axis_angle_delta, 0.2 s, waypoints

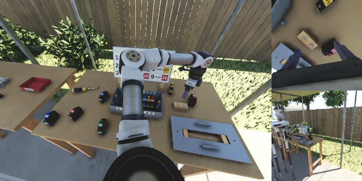R 739 -231 122, -2 -2 -100, 89 -46 -1, 96. Base. Head 10 46. Camera 249 15 585, 69 12 -72, 18 -98 0

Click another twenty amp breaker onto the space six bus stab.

position: 1.4 -4.9 -0.3; rotation: 0.05 -0.01 1.00 21.5
base: 0.0 0.0 0.0
